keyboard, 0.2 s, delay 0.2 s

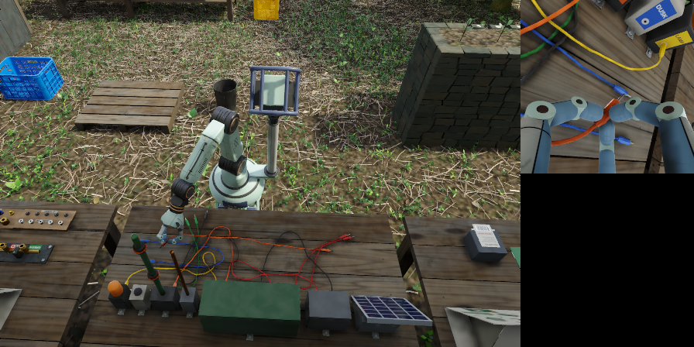R -407 1280 773, -35 76 -55, -94 -33 14, 10, tips 0 -14 132, 10 6 132, -12 6 132. Base. Camera 1359, 0 74 67, 100 0 0

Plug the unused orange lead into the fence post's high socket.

> d7 f3 s33 k1 q8 x10 thumb 0 2 0 index -2 -1 -1 middle 2 -2 -2
